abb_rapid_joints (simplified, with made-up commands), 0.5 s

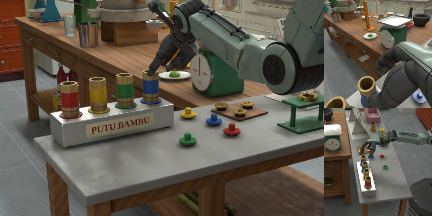R joints 18 20 87 -20 -59 78, 744 -244 173, 61 12 -78, 19 -98 0, 65, tips 19 14 149, 31 98 150, 8 98 150, -13 48 80. Torso joints 735. Camera -219 866 520, 62 -72 -30, -76 -65 -2
MoveAbsJ [17.6,19.5,87.0,-19.9,-58.9,77.6], v10, fine, tool0;
g_MoveTo 65.3;
Set_thumb [19.2,13.7,148.6];
Set_index [31.1,97.9,150.1];
Set_middle [8.5,98.4,149.5];
Set_ring [-13.4,48.3,79.7];
Set_torso [735.4];

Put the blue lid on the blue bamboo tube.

MoveAbsJ [17.7,19.2,88.3,-20.0,-59.9,77.6], v20, fine, tool0;
g_MoveTo 65.7;
Set_thumb [19.3,13.8,148.6];
Set_index [31.1,97.7,150.1];
Set_middle [8.5,99.3,149.5];
Set_ring [-13.4,48.0,79.6];
